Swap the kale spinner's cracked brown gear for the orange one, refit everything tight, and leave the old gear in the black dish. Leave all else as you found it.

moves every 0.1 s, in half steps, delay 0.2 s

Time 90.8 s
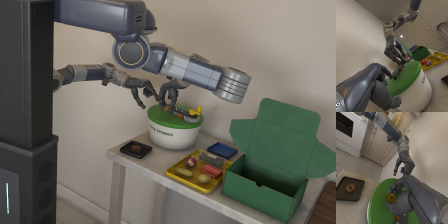C521 R516627598500600500427500568020t515529625i524563626m506566625r491541558l479540553e554571508 L498637623560576476429565528039t515490624i515416625m506456574r490460566l479461559e398612590

R506490542500440500500l500501499e486494593
R506496546500438500500r499501499
R508498548500438498500
R506500546500440498500
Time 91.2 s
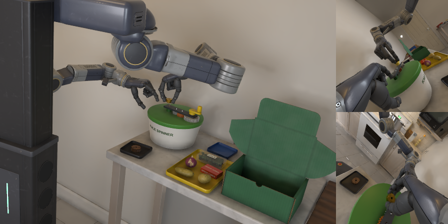C521 R517623607500600500404500528020t515529625i524563625m506565626r490542556l478541551e552570527 L498637623560576476429565528039t515490624i515416625m506456574r490460566l479461559e398612590

R504502536502450500500
R503506526502462500500
R501514514500478498500e472492543
R500520504
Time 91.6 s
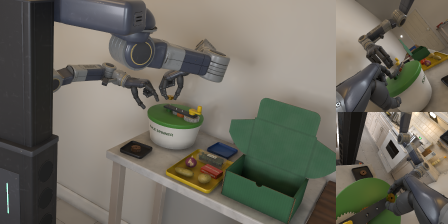C521 R519624616499600500401499490020t515529625i524563625m506565626r490542556l478541551e543569546 L498637623560576476429565528039t515490624i515416625m506456574r490460566l479461559e398612590

R500514498
hold
hold
hold
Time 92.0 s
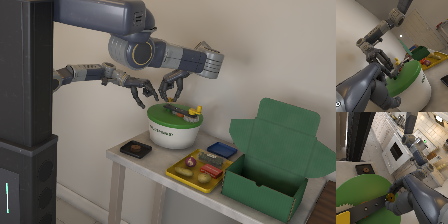C521 R519627617500600500401500486020t515529625i524563625m506565626r490542556l478541551e541569549 L498637623560576476429565528039t515490624i515416625m506456574r490460566l479461559e398612590

R498500500
R498504500
R498506500t500516495m500491496r500501499
R498508500
R498510498
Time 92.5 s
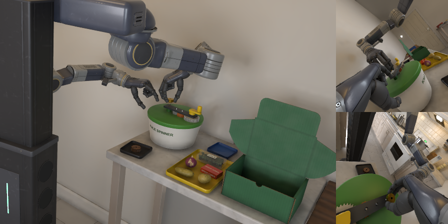C521 R519628617500600500401500487020t515529625i524563625m506565626r490542556l478541551e541569549 L498637623560576476429565528039t515490624i515416625m506456574r490460566l479461559e398612590

R498510498
R498510498
R498508498
R498504498
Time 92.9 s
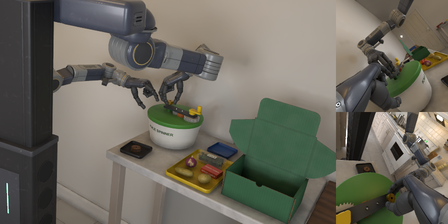C521 R519631617500600500401500487020t515529625i524563625m507566625r490542556l478542551e541570549 L498637623560576476429565528039t515490624i515416625m506456574r490460566l479461559e398612590

hold
hold
R498500500500542500500 L502514498
R498500500500586500500e546518416 L506528496
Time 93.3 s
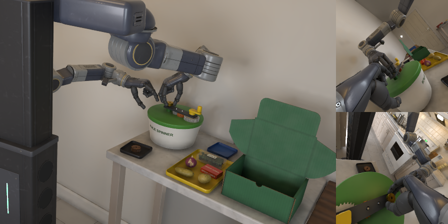C521 R519632617500600500401500487020t515529625i524563625m507566625r490542556l478542551e540571549 L498637623560576476429565528039t515490624i515416625m506456574r490460566l479461559e398612590

R498500498502602500500e548510402 L506528494
R498500498502602500500 L504524496
R498500500502598500500e529490427 L500520498
R498500502502592500500e528438449 L498518500
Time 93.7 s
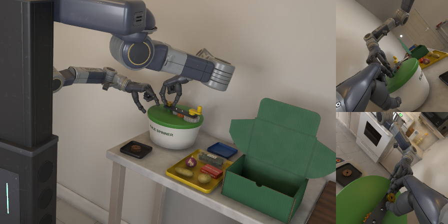C521 R519632617500600500415500553020t514529624i524563625m507566625r490542556l478542551e550573530 L499643623560576476429565528039t515490624i515416625m506456574r490460566l479461559e400611589

R498498502500576500500e519404487 L498514500
R500500500500558500500e508402506 L498512500
R500500500500548500500 L498512498
R498500500500546500500e489428528 L498512496
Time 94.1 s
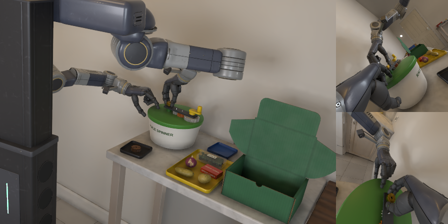C521 R519632617500600500458500591020t514529624i524563625m507566625r490542556l478542551e554556524 L499646623561576476429565528040t515490624i515413625m506456574r490460566l479461559e401611590

R498500498500544500500t502515496r500501500e480418535 L500512496i501505501
R498500498500544500500 L500512496
R498500498500544502500 Li501507501
R498500498500544502500 Li500509500
